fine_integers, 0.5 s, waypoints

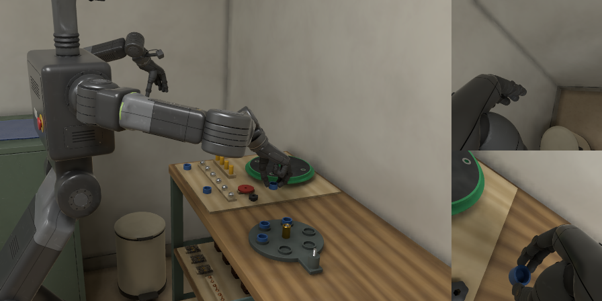R 501 -260 93, 0 0 -100, 96 -28 0, 21, tips 15 30 124, 24 66 125, 7 65 125, -10 43 56, -22 41 51. L 400 428 224, 0 0 -100, -85 -53 0, 96, tips 15 12 123, 21 -106 124, 4 -106 125, -13 -107 122, -28 -104 102. Base. Camera -253 -1316 668, 46 82 -35, 88 -48 3
50141,-26031,9290,-25057,-18894,4,2105,1540,2964,12421,2395,6604,12523,654,6535,12492,-1027,4287,5568,-2191,4141,5074,40047,42844,22376,27483,-15219,-22,9600,1503,1197,12309,2111,-10566,12424,400,-10619,12530,-1255,-10692,12154,-2815,-10436,10223,0,0,0

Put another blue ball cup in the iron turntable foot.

50251,-38218,8567,-27027,-16061,49,646,1630,4090,12084,2293,5966,12349,640,5985,12301,-1050,4317,5558,-2119,4056,5121,40014,42808,22409,27491,-15221,-24,9600,1502,1195,12310,2111,-10563,12425,400,-10617,12530,-1256,-10692,12153,-2816,-10435,10223,3,17,2
